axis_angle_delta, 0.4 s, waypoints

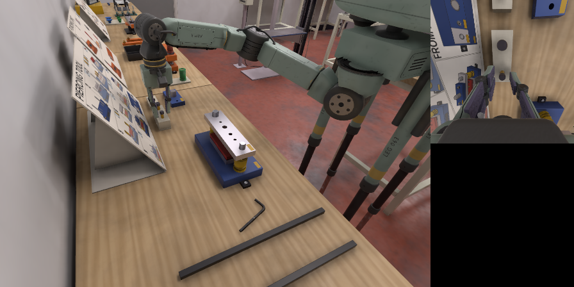R 748 -271 70, 0 0 -100, -100 1 0, 30. Base. Camera 870 406 477, -33 -69 -64, -91 41 3

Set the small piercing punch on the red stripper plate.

position: 0.0 0.0 0.0; rotation: 0.00 -0.07 1.00 0.5; gripper: 0.0
base: 0.0 0.0 0.0
